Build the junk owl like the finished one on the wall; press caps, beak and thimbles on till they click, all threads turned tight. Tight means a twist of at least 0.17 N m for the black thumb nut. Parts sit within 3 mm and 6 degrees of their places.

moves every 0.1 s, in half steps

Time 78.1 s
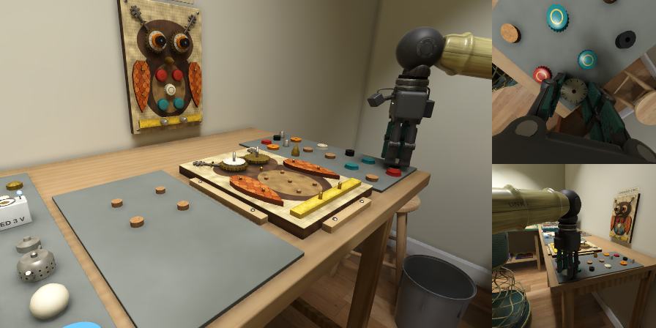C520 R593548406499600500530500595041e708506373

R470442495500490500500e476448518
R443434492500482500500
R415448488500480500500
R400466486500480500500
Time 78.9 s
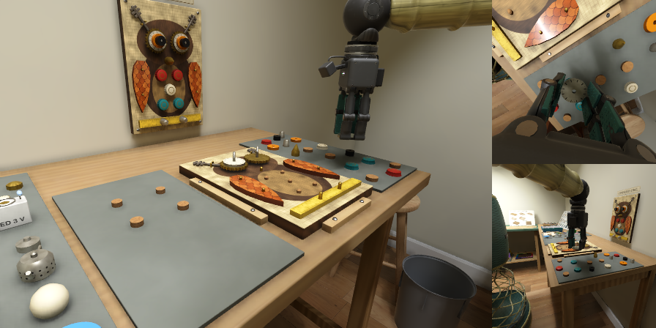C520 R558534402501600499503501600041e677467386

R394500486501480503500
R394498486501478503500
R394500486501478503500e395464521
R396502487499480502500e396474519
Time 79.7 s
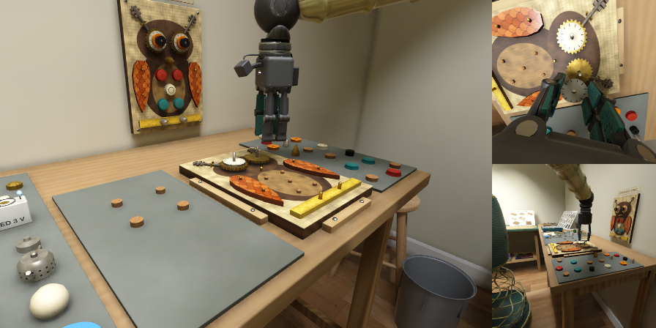C520 R517535396500600500475500597041e633451394

R468508498499494502500
R481508499501496503500
R492506499
R498504499500498500500
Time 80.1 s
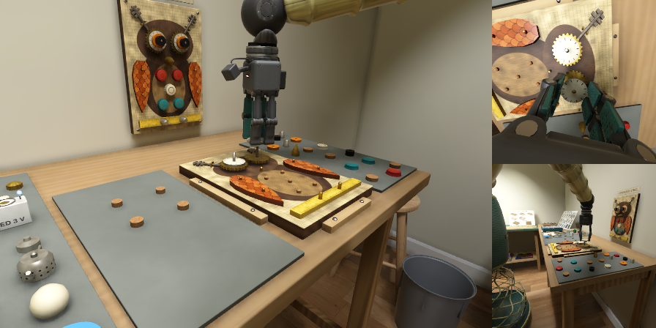C520 R510537396499600500470500596041e628451394

hold
hold
hold
hold
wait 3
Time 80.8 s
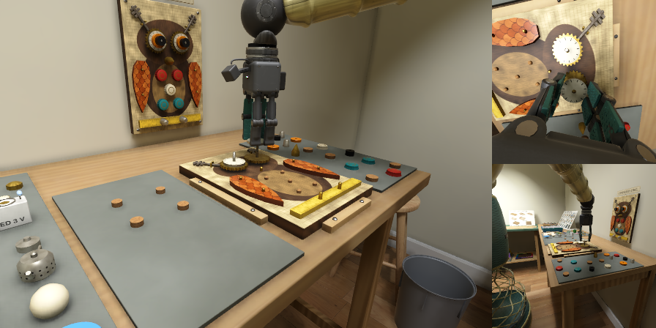C520 R510537396499600499470500595041e628452395

R500504500
R500510500
R501512498
R501510498
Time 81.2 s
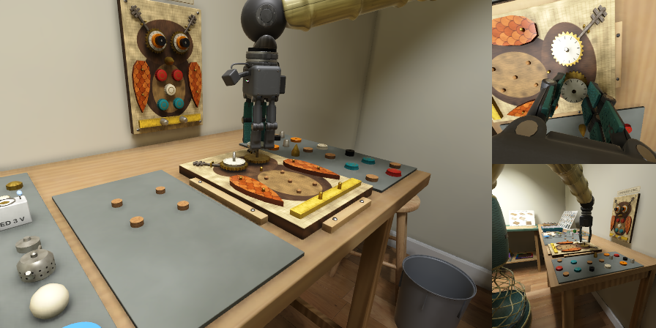C520 R511539396500600499470500595041e628452395

R500512500
R500516500
R498516499
R499512497
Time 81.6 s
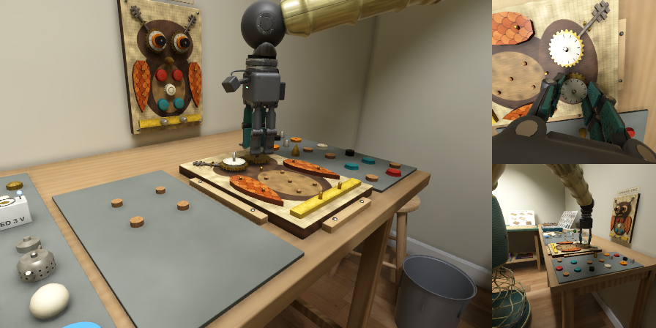C520 R510542396499600499470500595041e627453395

R501508498
hold
hold
R501506496
R501504496
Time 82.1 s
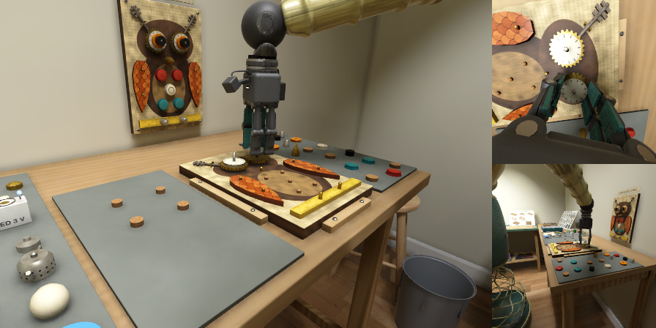C520 R511542396499600500470500595041e627453395

R500502500
R500498504
R497500501
R496500499
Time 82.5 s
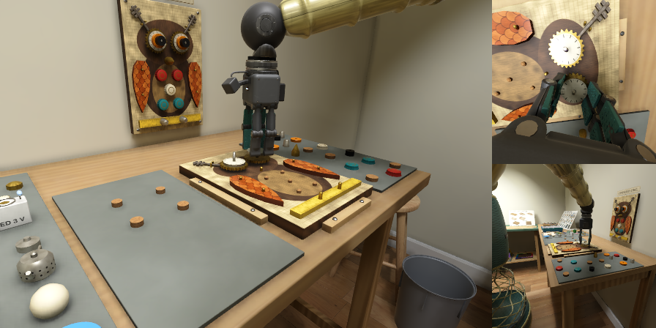C520 R510543396499600499470501595041e627453395

R499502497
R501502498e503508503
hold
hold
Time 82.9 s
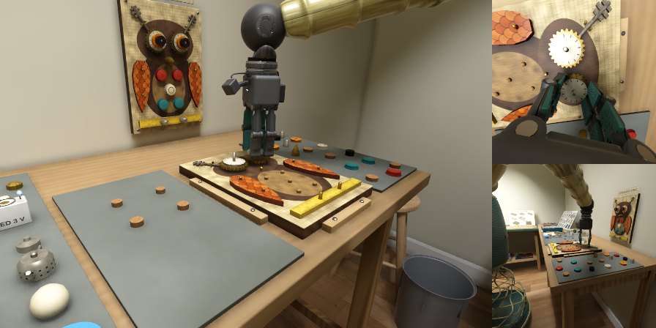C520 R511543396499600499470500595041e627454396

hold
R500504500
R500510500
R500510500
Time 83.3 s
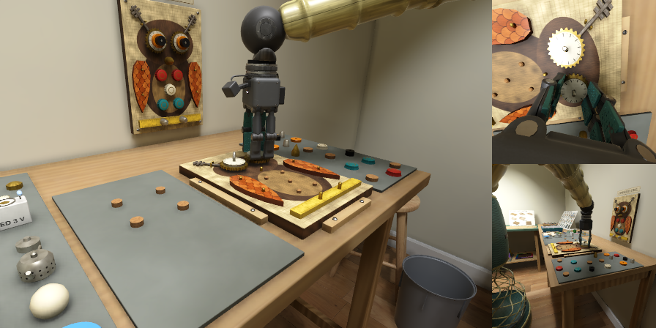C520 R511545396500600499470501595041e627454396

R500506500502500501510
R500502500502500501508
hold
hold
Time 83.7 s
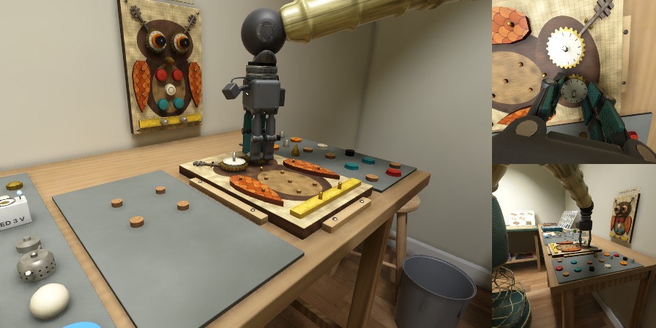C520 R511545396499600500470500595041e627454396

hold
hold
hold
hold
R499484497
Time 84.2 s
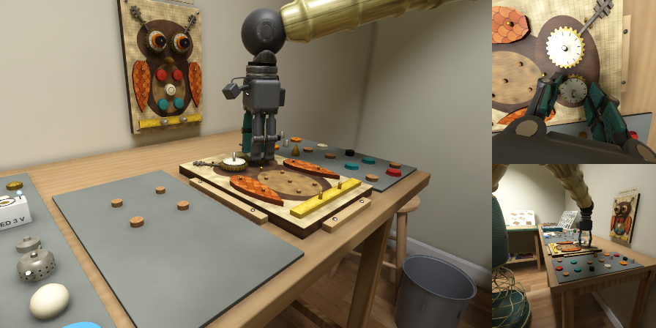C520 R511545396499600500470500595050e627454396

R499466502
R506454524
R515452549500500500491e527500498
R524468574e529512503
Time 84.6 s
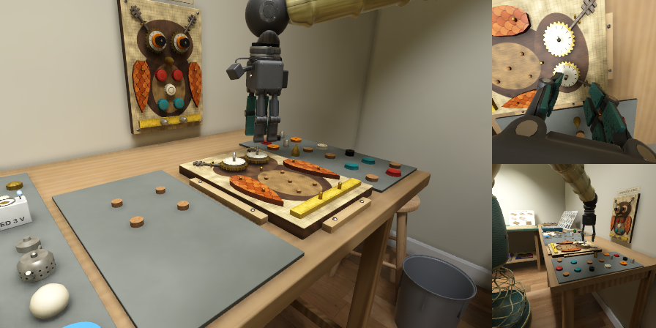C520 R513536403499600500470500595042e630453395

R530490587e526518506
R530500592e519520507
R530500592501500498500e517520507
R527500584e512518507
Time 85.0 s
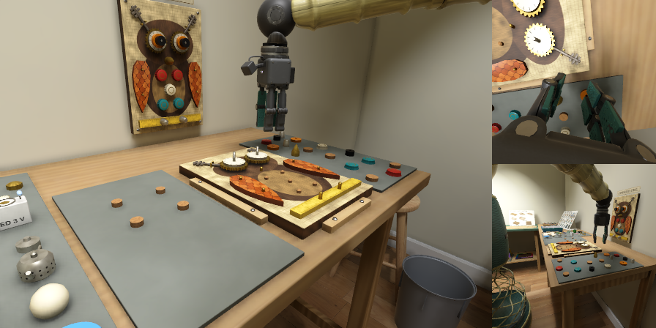C520 R519535423499600499470500595041e635457396

R524506574e509516506
R518514552e504514506
R509520532
R501520513
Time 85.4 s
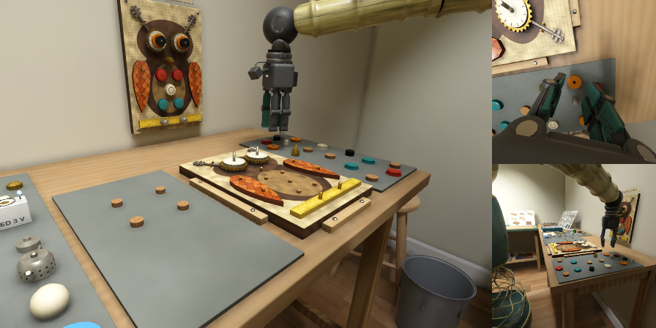C520 R523538433499600499470500595041e636460398

R500516504
R500510500
hold
R499502497
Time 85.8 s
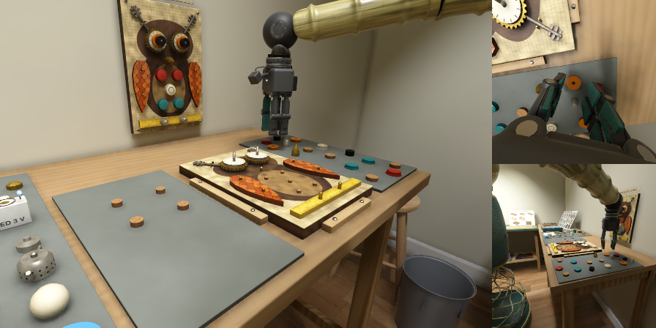C520 R523541434500600500470500595041e636461398

hold
hold
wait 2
R500514500
R500528500
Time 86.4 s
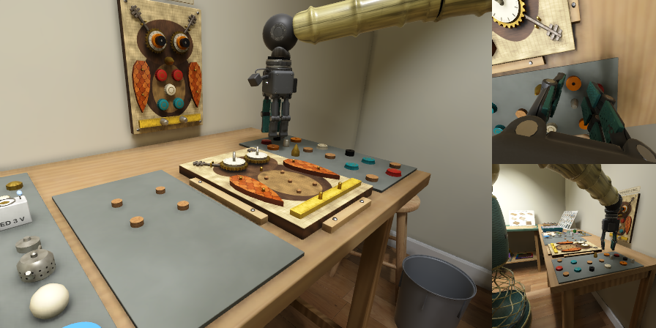C520 R523543434500600500470500595040e636461398

R501540498497498501500
R501542498
R501532498500500500500e500518506
R500520500
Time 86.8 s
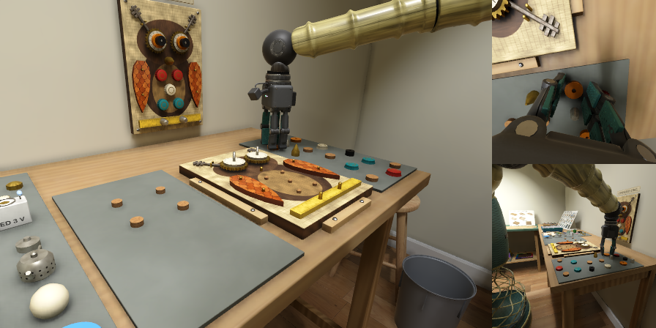C520 R523551434499600499469501595041e635465399

R500508500
hold
R499498497500500500477
hold
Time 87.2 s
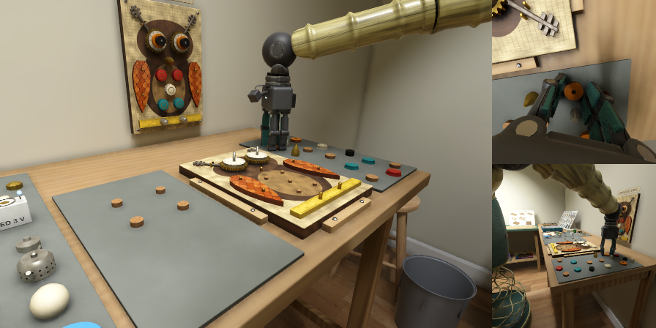C520 R523552434499600499469501595033e635465400

hold
hold
hold
hold
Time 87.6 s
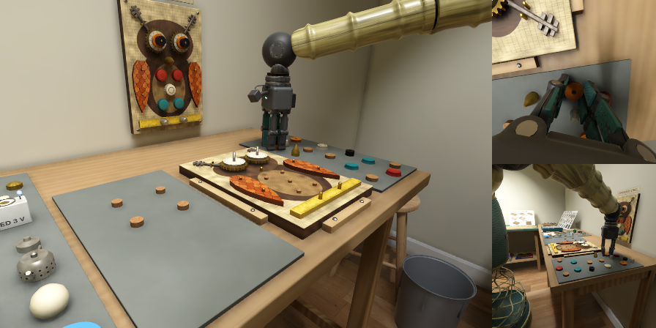C520 R523552434499600499469501595029e635465400

R500482500
R498462495
R490438477
R478428457e496468488
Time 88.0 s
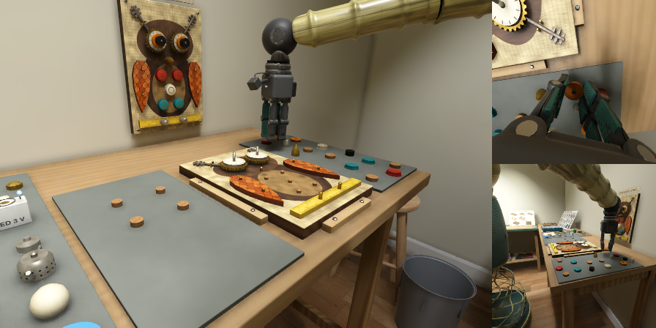C520 R522542431499600499469500595029e635462398

R467438435e487468489
R459460419e478470489
R454478409500500500500e470472490
R453490406e464476492
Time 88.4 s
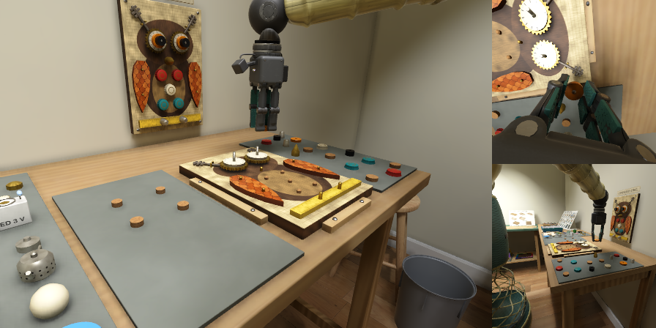C520 R514534416499600500469500595029e631455396

R453496406e460476493
R453500408e456478491
R456502411e454480490
R459504419e456482491
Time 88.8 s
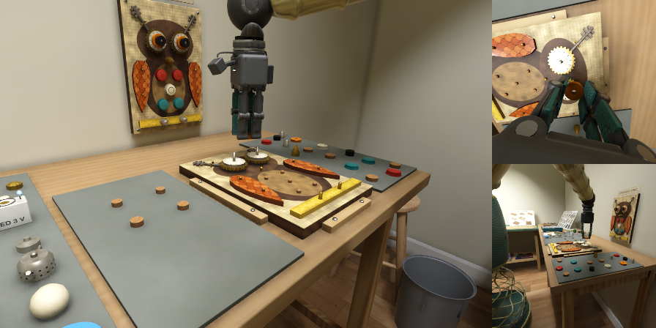C520 R503534393500600500469500595029e622450394

R467504435500502500500e464486494
R479506455
R487508473
R493508484
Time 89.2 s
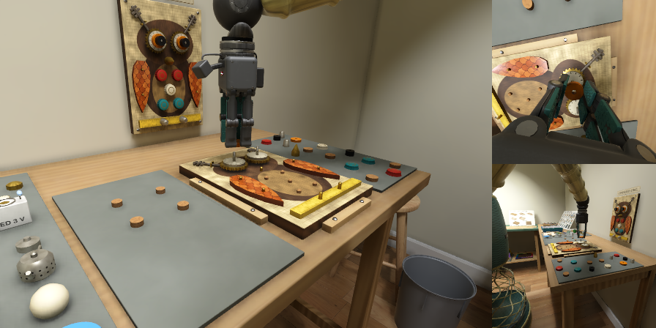C520 R499536385500600500470500595029e615447393

R497508492
hold
R499502497
hold
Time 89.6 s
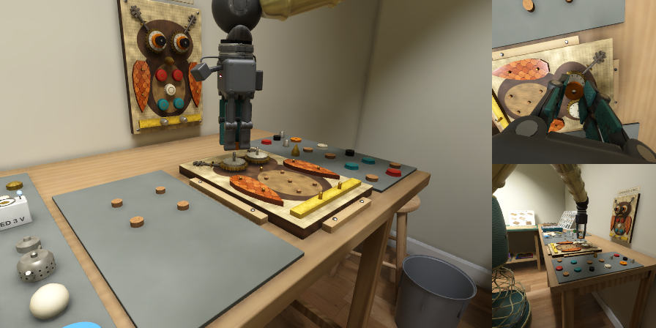C520 R498537384500600500470500595029e614447393

hold
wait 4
R500504500
R502510501
R500512500500498500500
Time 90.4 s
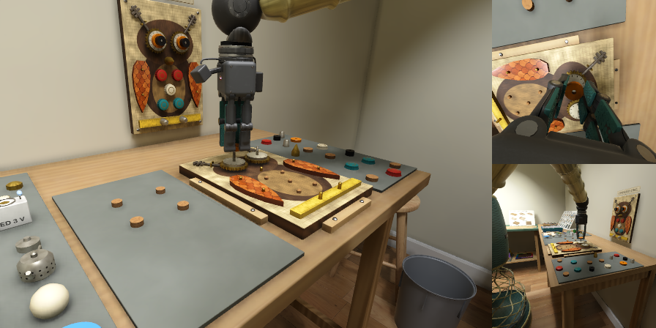C520 R498538384500600500470500595029e614448393

R500512500
R500516500
R500520500
R500520500
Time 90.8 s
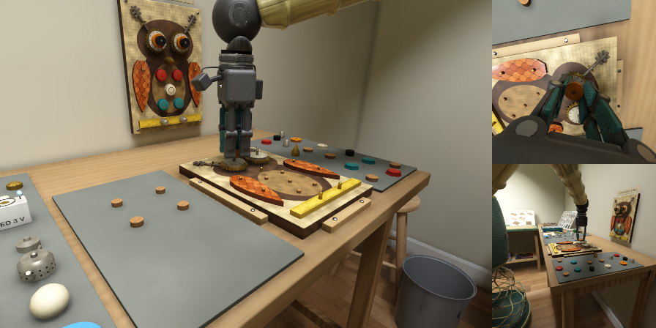C520 R498542384500600500469500595029e613449393

R500516500e500512506
hold
hold
R499508497
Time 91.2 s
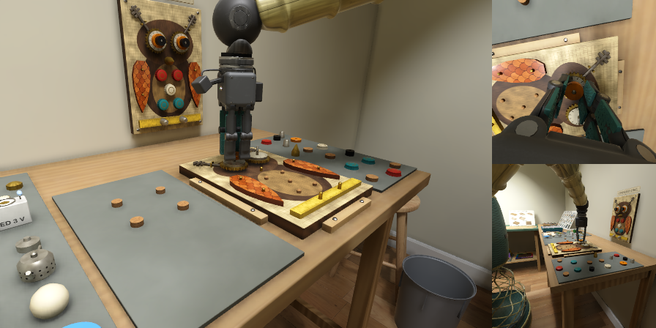C520 R498542384499600500469500595028e613450394

R500504496
R501504498
R503498503
R501498503
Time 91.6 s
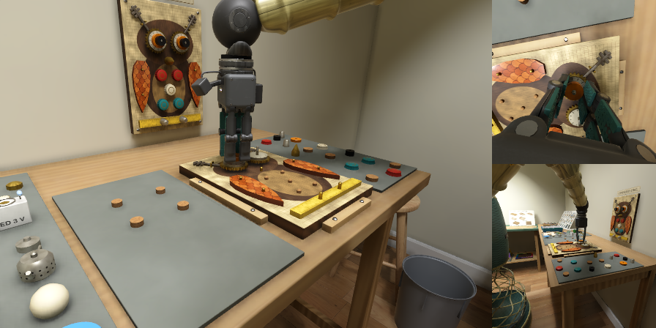C520 R498543384499600500469500595028e613450394

R496500500
R496504499
R501506498
hold
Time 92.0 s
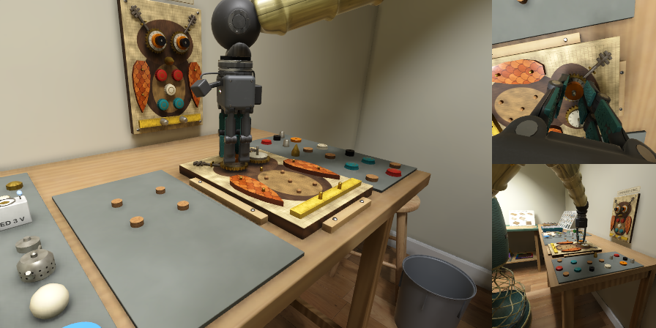C520 R498543384500600500469500595028e613450394

hold
hold
R500500500500500500510
R500500500500500500508
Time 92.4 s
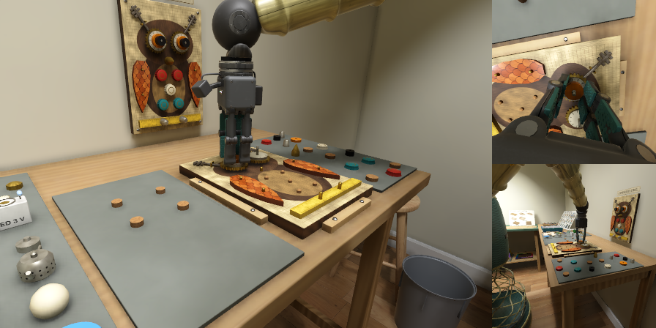C520 R498544384500600500469500595035e613450394

hold
hold
hold
hold
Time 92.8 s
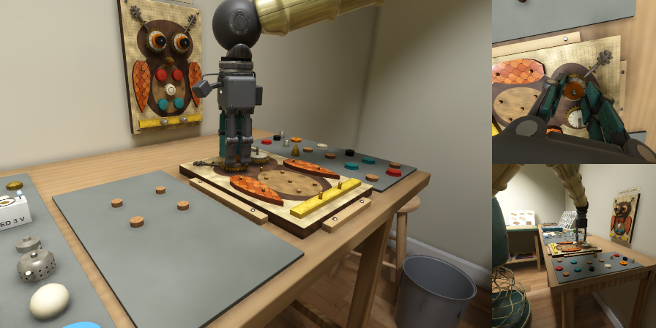C520 R498544384500600500469500595037e613450394

hold
hold
hold
R498482499
R501466503
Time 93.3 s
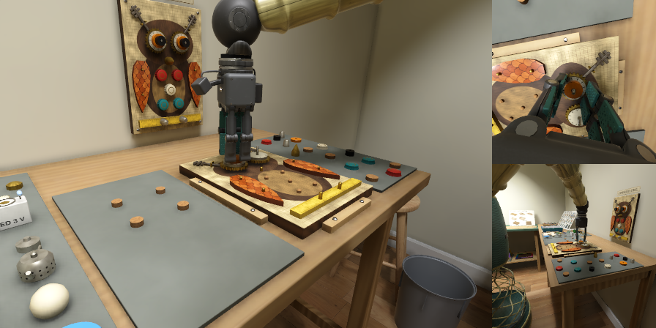C520 R498543384500600500469500595037e613449394

R513456520
R526458543500500500504e542502502
R541474566e553516508
R550492580e556522509
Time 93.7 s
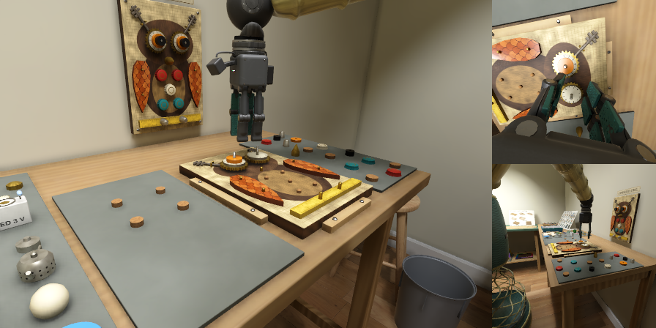C520 R505534395499600500469500595041e621449394

R552500585e555522509
R552500587e551522507
R552500585e549522507
R554500586e545522505
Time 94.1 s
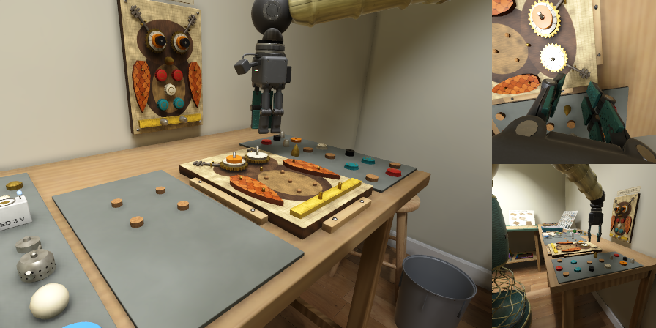C520 R517535414499600499469500595041e633455395

R553500588e542522504
R552498585e537522504
R550498585e531520504
R552500585e529518503
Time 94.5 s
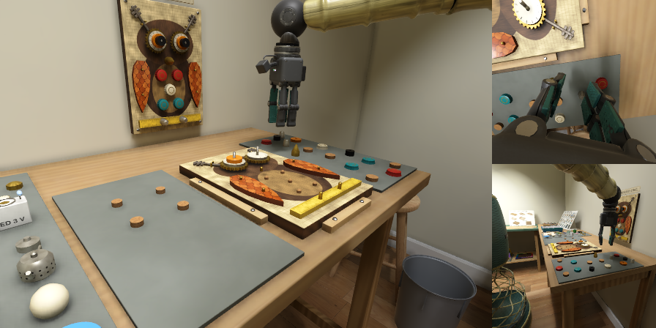C520 R528534433499600499469500595041e641460396

R552500585e525518501
R552500585e521516502
R548500579e516518504
R541502570
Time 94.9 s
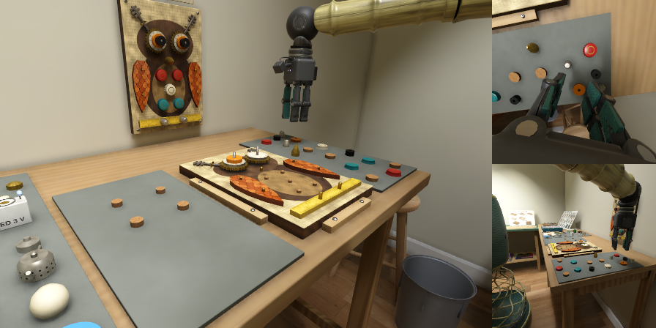C520 R540535452499600499469500595041e646464397

R527516545
R511526522
R502526505
R498518499
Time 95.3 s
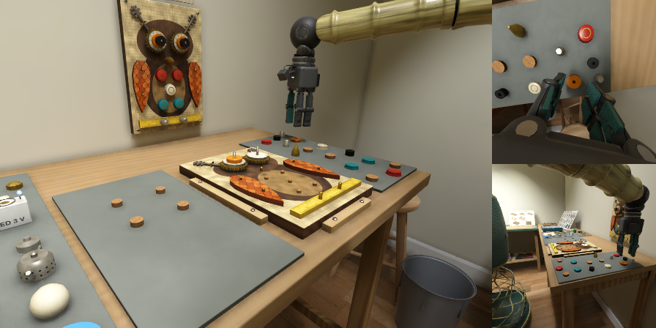C520 R543540456499600500469500595041e647466398

R498510499
R498504499500500500500
hold
R499500497
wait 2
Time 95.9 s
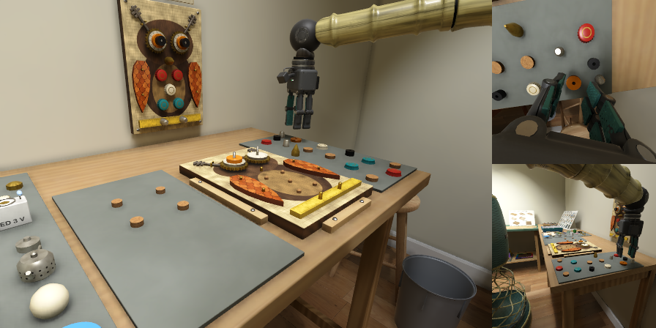C520 R542541456499600500469500595041e647466398

hold
R501512498
R501528498
R500540500
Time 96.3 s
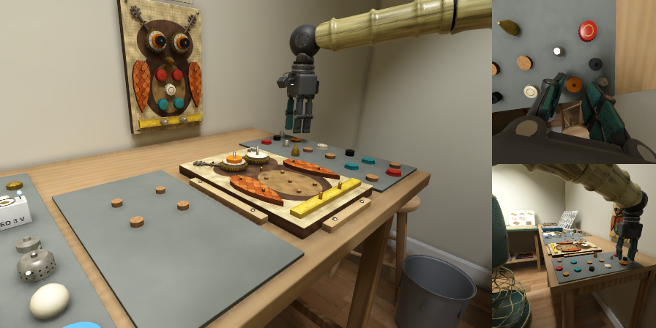C520 R543545456499600500469500595041e646467398

R498542499e500520506
R499532497
R501520498
hold
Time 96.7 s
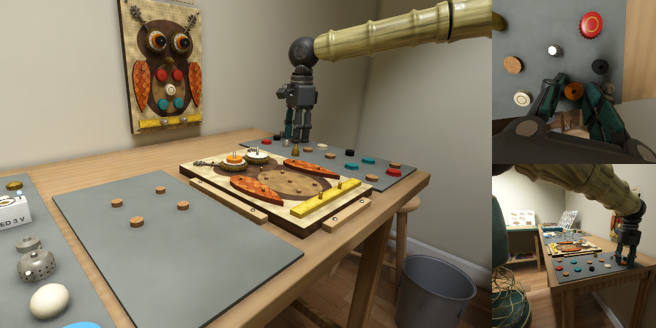C520 R543552456499600500469500595041e646470399

hold
R498498499500500500477
hold
hold
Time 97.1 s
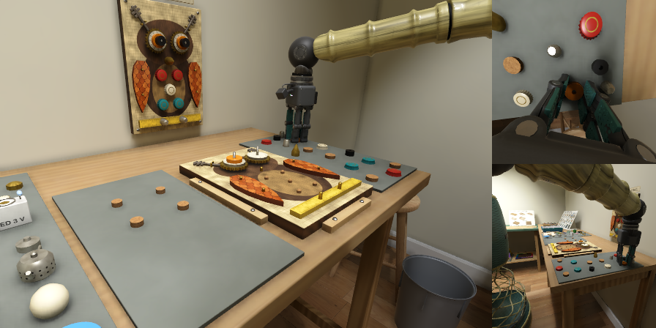C520 R542552456499600500469500595028e646470399

hold
hold
hold
R501480498
R498460495
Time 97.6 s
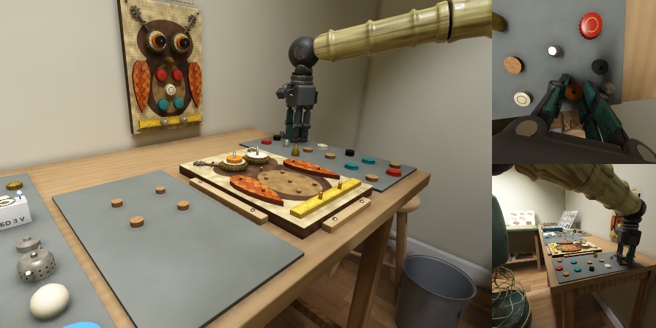C520 R542550456499600500469500595027e646470399

R488438476
R477430454e502472490
R466438435500498500500e499474491
R457460418e490474492
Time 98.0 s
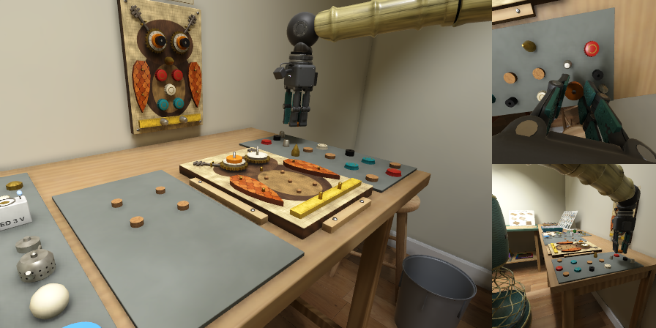C520 R539538450499600500469500595027e647464397

R452480410498498499500e483476493
R451490407498498499500e480480496
R449494407500498500500e475480497
R449498407500498500500e471478497
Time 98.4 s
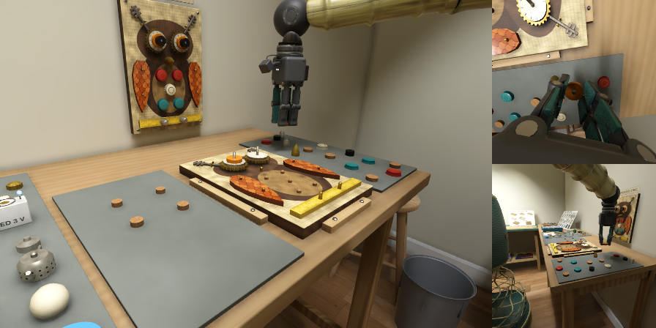C520 R527534428499600500467500594027e642459396

R451500405e469480496
R451500405497498501500e465480497
R454504411e463480496
R455504418500498500500e463480496
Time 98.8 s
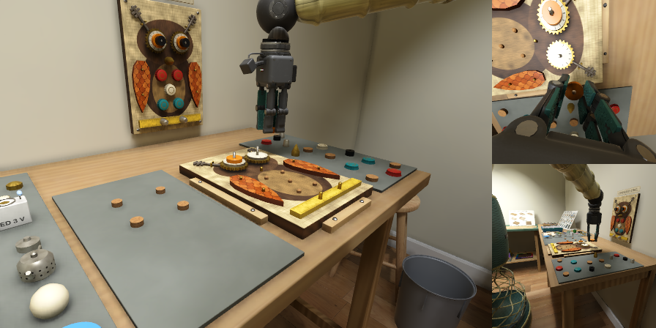C520 R517534407500600500466500594027e635454395

R465506437500498500500
R476508456
R487508473
R491508484
